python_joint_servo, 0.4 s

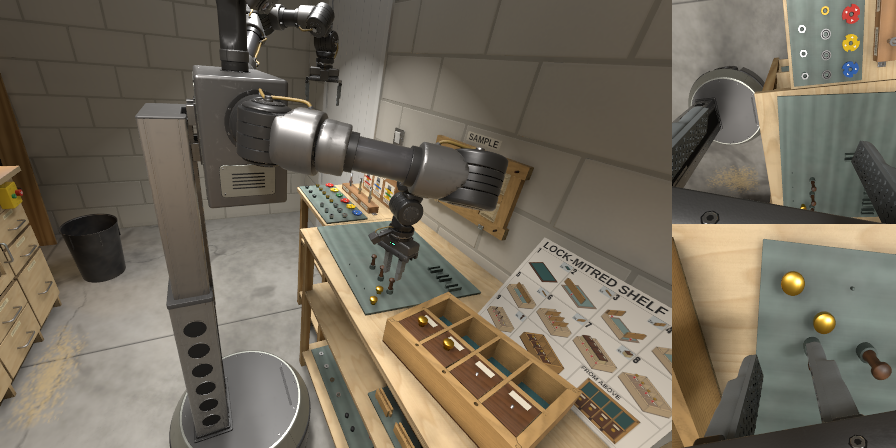R joints 85 35 -110 115 -71 -13 153, 435 -237 985, 0 0 -100, -27 96 0, 35. L joints 156 46 -137 111 -84 41 -151, 424 403 1371, 0 0 -100, 94 -33 0, 110. Torso joints 906. Base. Camera -40 -836 1519, 37 80 -47, 92 -38 8
right.servo_j([1.481, 0.607, -1.923, 1.999, -1.231, -0.234, 2.668])
right.gripper.move(0.035)
left.servo_j([2.725, 0.798, -2.386, 1.933, -1.465, 0.712, -2.629])
left.gripper.move(0.110)
torso.move(0.906)
base.move(0.000, 0.000, 0.000)

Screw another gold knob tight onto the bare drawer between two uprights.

right.servo_j([1.421, 0.484, -1.925, 1.928, -1.213, -0.267, 2.638])
left.servo_j([2.726, 0.796, -2.386, 1.932, -1.466, 0.714, -2.630])
